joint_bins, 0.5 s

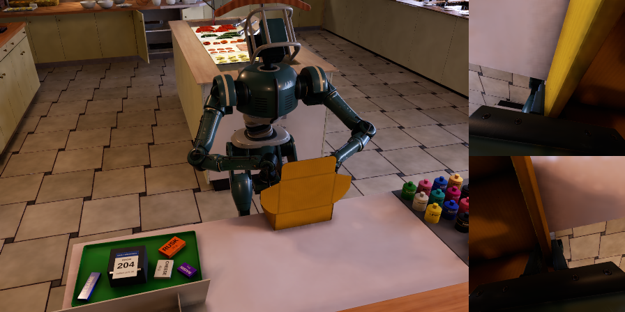R joints 44 30 -60 102 57 -103 59, 398 -122 803, -10 -1 -100, 1 -100 1, 19. L joints 57 29 -77 90 75 -93 60, 399 114 780, -27 -1 -96, 2 -100 1, 9. Torso joints 387. Base. Camera 1646 -544 1790, -84 20 -50, 24 97 -2

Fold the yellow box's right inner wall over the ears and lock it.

127 129 128 129 128 129 127 10 128 128 128 128 128 128 128 0 128 128 128 128
